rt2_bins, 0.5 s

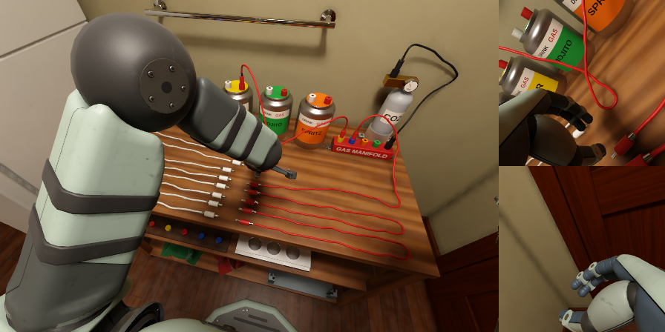R 497 -502 167, 90 -7 -42, -16 -97 -18, 26, tips 12 20 104, 20 58 105, 6 59 105, -8 34 55. L 519 88 90, 1 11 -99, -99 -14 -2, 27, tips 13 -20 104, 20 -59 105, 5 -59 105, -8 -34 56. Base. Head 14 50. Camera 129 17 583, 62 15 -77, 24 -97 0

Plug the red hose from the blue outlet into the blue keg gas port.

0 128 128 128 128 128 128 173 128 128 128 128 128 128 128 128 128 128 128 128 128 129 117 132 132 124 171 129 127 128 128 128 128 128 128 128 128 128 128 128 128 128 128 128
